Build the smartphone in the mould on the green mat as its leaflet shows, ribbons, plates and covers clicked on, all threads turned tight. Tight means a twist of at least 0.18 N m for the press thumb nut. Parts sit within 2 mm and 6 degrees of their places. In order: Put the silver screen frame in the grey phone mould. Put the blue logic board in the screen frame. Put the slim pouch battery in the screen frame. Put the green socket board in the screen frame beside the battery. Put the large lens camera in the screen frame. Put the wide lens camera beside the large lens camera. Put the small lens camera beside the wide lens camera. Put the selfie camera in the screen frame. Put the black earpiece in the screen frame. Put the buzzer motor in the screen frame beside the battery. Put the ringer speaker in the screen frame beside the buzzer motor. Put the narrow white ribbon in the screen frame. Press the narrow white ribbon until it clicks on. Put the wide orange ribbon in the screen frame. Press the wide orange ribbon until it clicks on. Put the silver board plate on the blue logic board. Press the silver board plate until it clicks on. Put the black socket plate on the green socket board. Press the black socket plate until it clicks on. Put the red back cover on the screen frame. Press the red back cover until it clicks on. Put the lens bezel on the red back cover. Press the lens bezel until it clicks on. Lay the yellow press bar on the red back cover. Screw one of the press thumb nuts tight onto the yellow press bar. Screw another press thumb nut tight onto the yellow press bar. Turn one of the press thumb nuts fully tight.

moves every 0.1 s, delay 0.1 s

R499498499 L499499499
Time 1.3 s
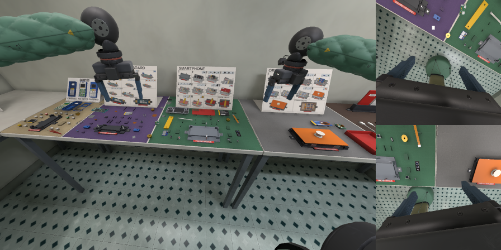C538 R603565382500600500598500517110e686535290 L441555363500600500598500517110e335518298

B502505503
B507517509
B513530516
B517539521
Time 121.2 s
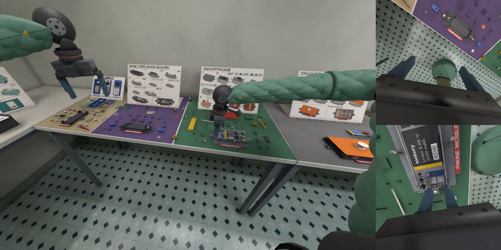C538 R538612378500600500492500400027e654530339 L405554368500600500598500518110e322526278

R479506485500487501500
R484508488500490501500
R491509492500494500500
R496507496
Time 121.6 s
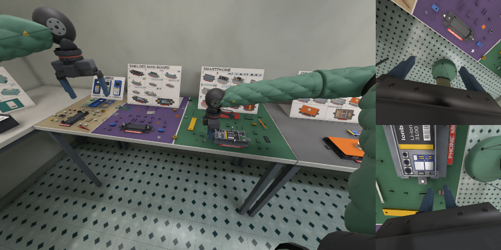C538 R530615373500600500509500400024e649530344 L406554368500600500598500518110e322526277

hold
hold
hold
hold
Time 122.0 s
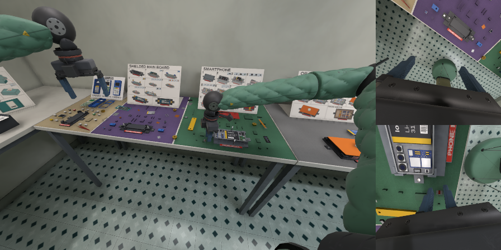C538 R529616372500600500510500401024e648530344 L406554368500600500598500518110e322526277

hold
R501498499500503500500
R500498498500509500500
R500497497500518500500
R500497496500526500500e496499503
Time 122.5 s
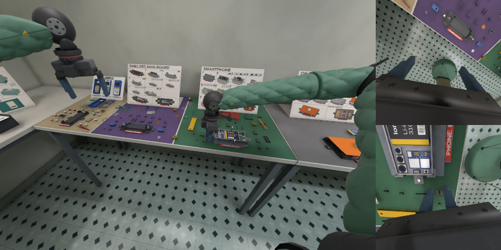C538 R529616372500600500501500400024e648530344 L405554368500600500598500518110e322526277

R500498495500530500500e496498503
R500500495500528500500e497500503
R500501497500521501500e498502502
R500500498500512500500
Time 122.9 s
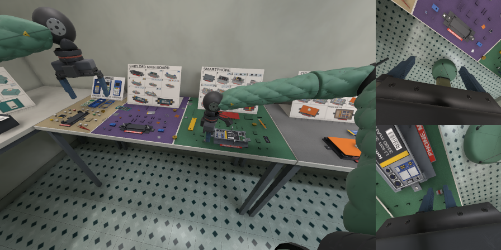C538 R529616370500600500460500408024e648530344 L406555368500600500598500518110e322526277

R501499499500506500500
hold
hold
hold
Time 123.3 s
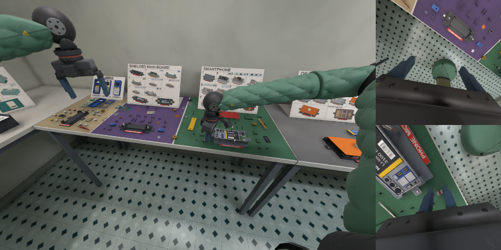C538 R529616370500600500453500412024e648529344 L406554368500600500598500518110e322526277

hold
R500498499500496500500
R501498500500492500500
R501497501500484500500
R501497502501476500500
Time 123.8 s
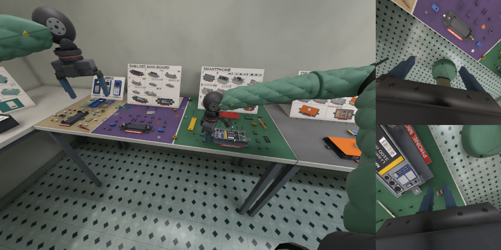C538 R529616370500600500461500408024e649530344 L406554368500600500598500518110e322526277

R501498503501473500500e497501503
R502500503500474500500
R501501502500481500500
R501501500500488500500
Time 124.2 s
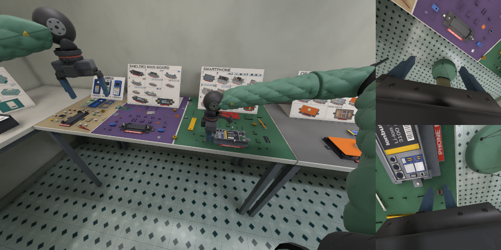C538 R529616372500600500498500400024e649531344 L406555368500600500598500518110e322526277

hold
hold
R500499499
hold
hold
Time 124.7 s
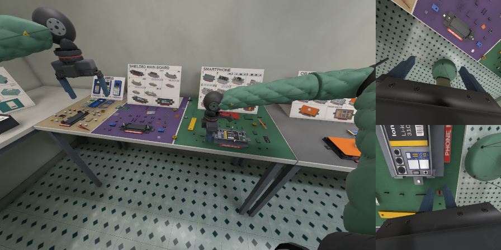C538 R529616372500600500504500400024e649531344 L406555368500600500598500518110e322526277

hold
R500498498500506500500
R500497497500514500500
R500498496500524500500e496498503
R499499495500531500500e496496503
